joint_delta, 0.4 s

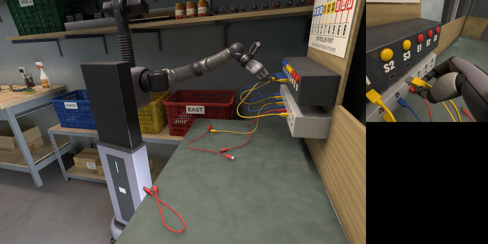R joints 91 13 -112 103 86 -56 55, 201 -663 312, 27 -63 -73, -92 -39 0, 3, tips 15 28 104, 14 49 105, 5 38 53, -9 36 47. Torso joints 739. Base. Camera -776 -795 521, 79 48 -39, 49 -87 -7

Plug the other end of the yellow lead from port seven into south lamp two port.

R481528528455515518531497t500509497i502489496m500500500r500500499 T502 B500500500
